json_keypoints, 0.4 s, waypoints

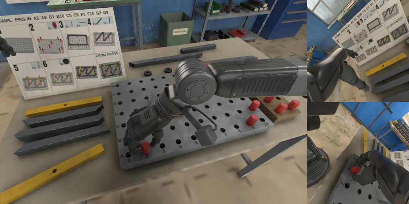R 316 23 66, 1 1 -100, -26 97 0, 24, tips 15 27 124, 25 67 125, 6 65 124, -10 42 56, -22 41 51. L 458 389 232, 0 0 -100, -96 -29 0, 96, tips 15 12 123, 23 -106 124, 6 -106 125, -10 -41 66, -22 -39 60. Base. Head 0 41. Camera 141 2 440, 67 0 -74, 0 -100 0
{"right": {"points": [315.3, 22.2, 185.5, 322.0, 1.4, 65.4, 310.5, 44.3, 65.6], "thumb": [15.1, 26.9, 124.2], "index": [24.6, 67.3, 125.1], "middle": [6.0, 65.4, 124.4], "ring": [-9.8, 42.5, 56.3], "little": [-21.8, 41.3, 51.3]}, "left": {"points": [458.9, 389.1, 351.9, 403.0, 372.0, 232.2, 513.9, 406.2, 231.7], "thumb": [15.0, 12.3, 123.0], "index": [23.2, -105.6, 124.3], "middle": [5.9, -106.2, 125.3], "ring": [-10.3, -40.5, 66.0], "little": [-21.8, -38.6, 59.5]}, "base": [0.0, 0.0, 0.000], "head": [0.000, 0.709]}

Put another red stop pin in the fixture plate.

{"right": {"points": [316.2, 22.2, 190.6, 323.7, -1.6, 70.5, 310.6, 47.3, 70.7], "thumb": [15.1, 23.7, 124.2], "index": [23.6, 69.8, 125.1], "middle": [6.0, 69.4, 125.4], "ring": [-9.7, 41.3, 63.6], "little": [-21.7, 40.2, 57.3]}, "left": {"points": [458.9, 388.9, 352.1, 403.1, 371.8, 232.2, 513.9, 406.0, 231.9], "thumb": [15.0, 12.0, 123.1], "index": [22.6, -105.7, 124.2], "middle": [5.5, -106.2, 125.3], "ring": [-10.4, -40.6, 66.0], "little": [-21.4, -38.6, 60.1]}, "base": [-0.1, -0.1, 0.000], "head": [0.002, 0.709]}
